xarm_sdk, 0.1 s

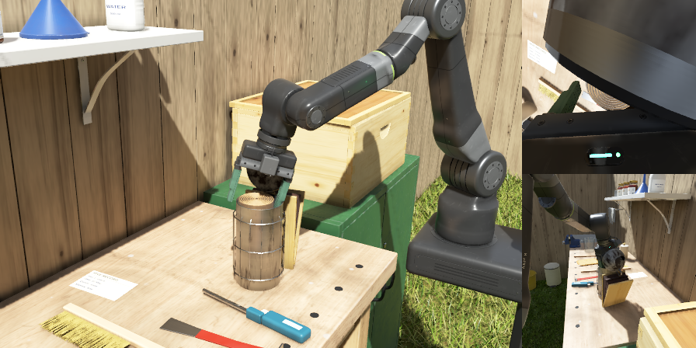R 410 479 170, 22 16 -96, -77 -58 -27, 91. Camera -159 1408 611, 48 -81 -33, -86 -52 2
arm.set_servo_cartesian([410.3, 478.6, 170.1, -164.4, -0.4, -52.8])
arm.set_gripper_position(705)

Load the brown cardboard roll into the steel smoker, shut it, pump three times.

arm.set_servo_cartesian([414.4, 482.4, 164.9, -168.1, -0.1, -52.8])
arm.set_gripper_position(710)
